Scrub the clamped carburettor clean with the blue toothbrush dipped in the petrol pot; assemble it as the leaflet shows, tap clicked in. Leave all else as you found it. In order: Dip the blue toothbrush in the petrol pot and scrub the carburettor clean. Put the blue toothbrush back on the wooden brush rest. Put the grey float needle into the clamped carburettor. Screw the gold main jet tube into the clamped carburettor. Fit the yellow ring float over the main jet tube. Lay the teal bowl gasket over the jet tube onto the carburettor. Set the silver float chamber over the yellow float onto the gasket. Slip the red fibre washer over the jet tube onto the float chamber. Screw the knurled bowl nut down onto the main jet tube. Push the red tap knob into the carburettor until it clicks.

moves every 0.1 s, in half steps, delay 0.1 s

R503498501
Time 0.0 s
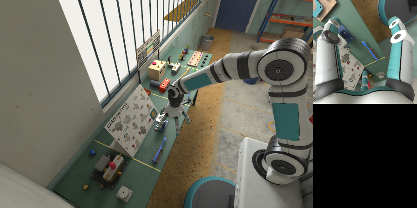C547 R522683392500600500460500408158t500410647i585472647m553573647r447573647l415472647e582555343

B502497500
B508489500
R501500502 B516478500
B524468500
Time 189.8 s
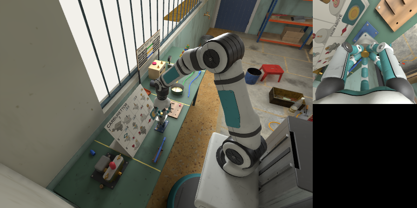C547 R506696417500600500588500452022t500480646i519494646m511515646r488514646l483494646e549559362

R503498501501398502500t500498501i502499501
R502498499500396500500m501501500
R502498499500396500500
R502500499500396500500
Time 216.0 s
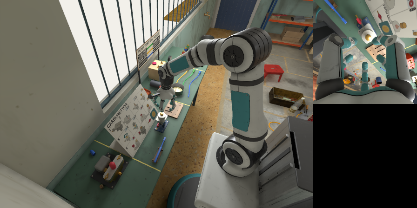C547 R511676417499600500541501591070t500457646i541487647m525535646r475535647l459487647e559551351

done
